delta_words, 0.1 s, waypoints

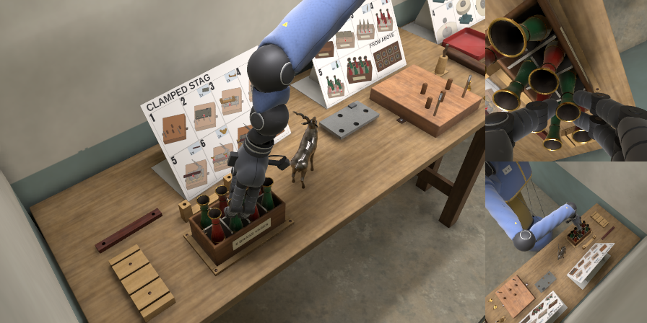R -58 792 670, -32 95 -2, 8 0 -100, 18, tips 0 -21 176, 15 19 177, -15 20 178. Base. Camera 1748, -4 70 71, 100 5 0

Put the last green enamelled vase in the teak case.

R up 1 open 9t500494500i500507500m500506500 B500500500
